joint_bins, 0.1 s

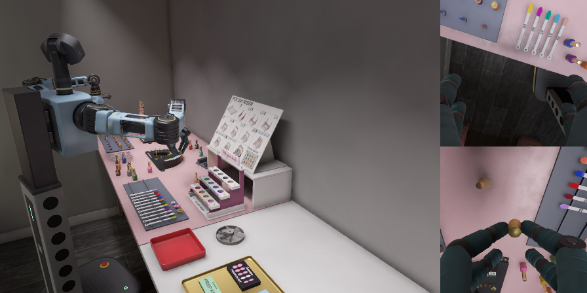R joints 78 61 -77 112 -91 91 54, 441 -228 948, 0 9 -100, -100 6 0, 11, tips 17 -12 132, 19 15 132, -19 22 131, -19 -21 131. L joints 44 101 -36 119 -79 94 -68, 356 421 1016, 0 0 -100, 0 -100 0, 112, tips 19 66 131, 19 -66 131, -19 -66 131, -19 66 131. Torso joints 683. Base. Camera -388 -1362 1458, 66 67 -33, 71 -70 -1

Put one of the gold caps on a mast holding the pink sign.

131 128 130 110 128 131 121 0 128 128 128 128 128 128 128 128 128 128 128 128 128 128 128 128 128 128 128 255 128 128 128 128 128 128 128 128 128 128 128 128 128 128 128 128
